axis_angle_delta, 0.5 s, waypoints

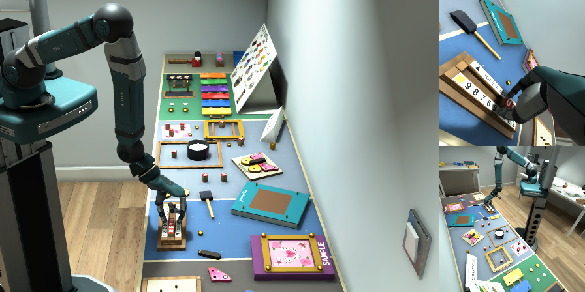R 494 90 49, 14 -22 -97, 86 51 1, 15, tips 15 25 124, 16 66 126, 7 44 72. Base. Camera 1319 -933 1017, -48 73 -48, 83 55 1

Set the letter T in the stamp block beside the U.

position: -0.2 5.4 5.2; rotation: -0.02 -0.01 1.00 6.9; gripper: 1.8; thumb: 0.0 -0.1 0.0; index: 0.0 0.4 0.0; middle: 0.0 0.0 0.2
base: 0.0 0.0 0.0
